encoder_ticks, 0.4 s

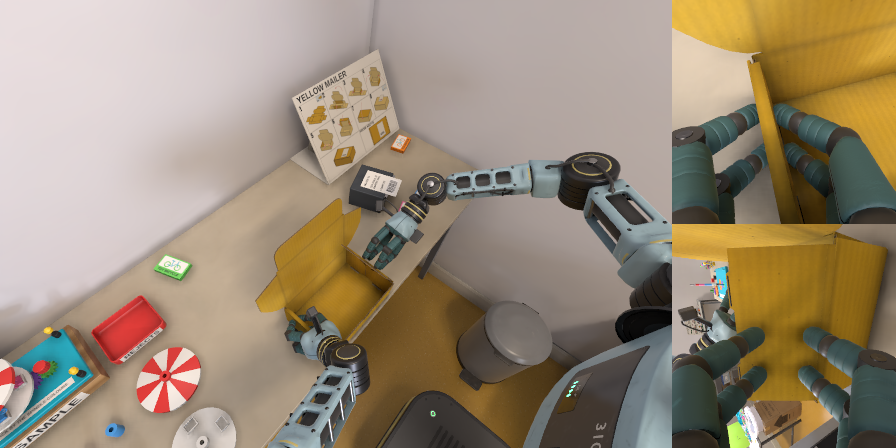R joints 81 55 -104 86 -30 48 -93, 515 -135 897, 7 84 -54, 1 -54 -84, 29, tips 19 -22 131, 19 23 131, -19 20 131, -19 -23 131. L joints 91 30 -128 106 -162 52 12, 550 83 822, 73 -15 -67, -26 -96 -6, 4, tips 19 -2 128, 19 -23 129, -19 -14 130, -19 6 129. Torso joints 675. Base. Camera 331 249 1595, 38 -46 -80, -75 -66 3
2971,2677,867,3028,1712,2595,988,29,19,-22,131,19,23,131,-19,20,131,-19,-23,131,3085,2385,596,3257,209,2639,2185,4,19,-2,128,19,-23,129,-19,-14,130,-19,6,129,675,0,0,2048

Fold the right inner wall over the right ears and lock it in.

3039,2671,780,3033,1649,2574,1034,28,19,-23,131,19,22,131,-19,23,131,-19,-22,131,3078,2384,596,3247,204,2629,2189,0,19,-18,117,19,0,120,-19,19,111,-19,-23,110,672,0,0,2048
